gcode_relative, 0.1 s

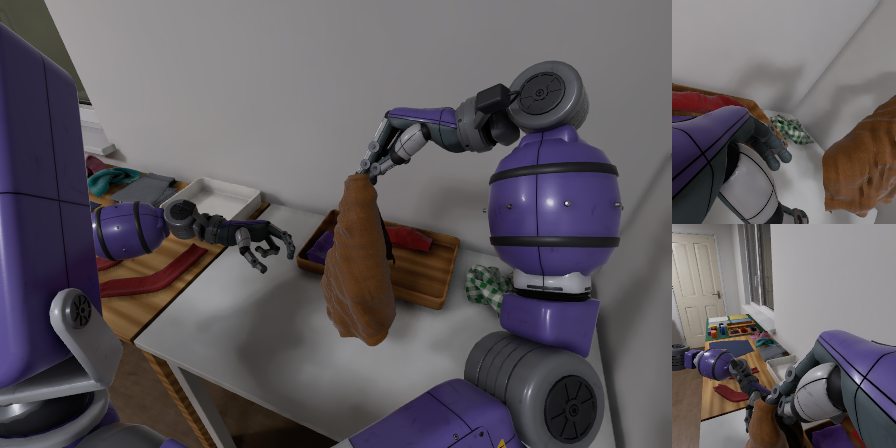R 493 -163 1221, -36 54 -77, 61 75 24, 0, tips 14 48 124, 25 49 125, 3 45 124, -10 44 55. L 510 41 970, -39 -85 -34, -91 42 0, 51, tips 15 -14 124, 24 -79 125, 6 -79 125, -10 -40 66. Base. Camera 85 -304 1468, 71 34 -61, 41 -91 -3

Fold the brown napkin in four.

T1 G91 G1 X-2.4 Y0.4 Z0.3 A-0.6 B-1.8 C2.1 S0.3
T2 G91 G1 X0.0 Y0.0 Z0.0 A0.0 B0.0 C0.0 S50.7
